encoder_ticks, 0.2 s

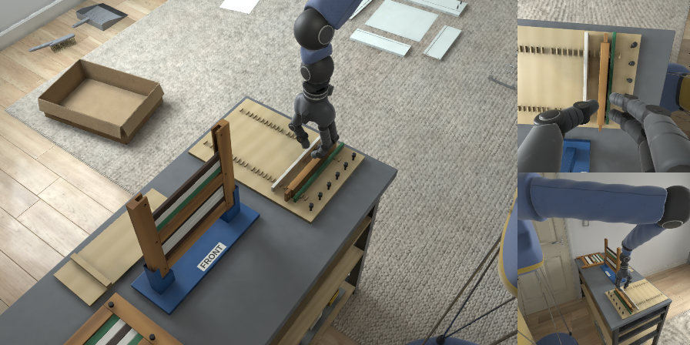R joints 87 39 -125 107 -54 -11 -18, 644 -201 138, -1 0 -100, -99 13 1, 16, tips 0 -20 176, 15 19 178, -15 19 178. Torso joints 920. Base. Camera 262 712 1189, 33 -55 -76, -87 -49 -2
3041,2490,625,3267,1437,1918,1844,16,0,-20,176,15,19,178,-15,19,178,920,0,0,2048

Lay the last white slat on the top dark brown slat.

3018,2509,615,3245,1465,1906,1803,16,0,-20,176,15,19,178,-15,20,178,920,0,0,2048
